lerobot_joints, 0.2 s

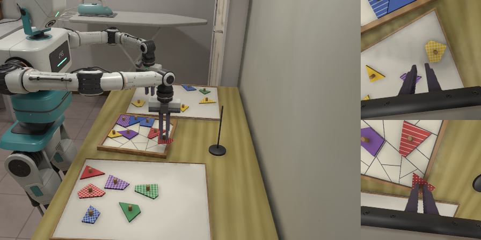R joints 95 11 -107 52 -82 85 -52, 600 -135 81, 1 -12 -99, 100 3 0, 12. L joints 79 52 -79 98 81 -94 115, 484 290 78, 2 5 -100, -94 33 0, 24. Torso joints 379. Base. Camera 692 -1270 832, -2 86 -51, 100 5 4
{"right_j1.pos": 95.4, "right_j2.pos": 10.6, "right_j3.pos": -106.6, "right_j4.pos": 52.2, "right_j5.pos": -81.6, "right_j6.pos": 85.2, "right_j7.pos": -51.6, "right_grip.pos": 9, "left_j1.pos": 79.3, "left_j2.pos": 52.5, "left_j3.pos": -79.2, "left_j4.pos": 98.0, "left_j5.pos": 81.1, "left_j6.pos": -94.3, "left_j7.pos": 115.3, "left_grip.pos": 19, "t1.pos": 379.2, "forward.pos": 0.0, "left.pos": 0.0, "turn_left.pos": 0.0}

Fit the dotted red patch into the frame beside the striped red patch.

{"right_j1.pos": 94.9, "right_j2.pos": 5.5, "right_j3.pos": -105.4, "right_j4.pos": 51.2, "right_j5.pos": -83.2, "right_j6.pos": 83.9, "right_j7.pos": -68.0, "right_grip.pos": 0, "left_j1.pos": 79.0, "left_j2.pos": 56.6, "left_j3.pos": -78.4, "left_j4.pos": 92.7, "left_j5.pos": 79.8, "left_j6.pos": -93.8, "left_j7.pos": 104.8, "left_grip.pos": 19, "t1.pos": 379.2, "forward.pos": 0.0, "left.pos": 0.0, "turn_left.pos": 0.0}
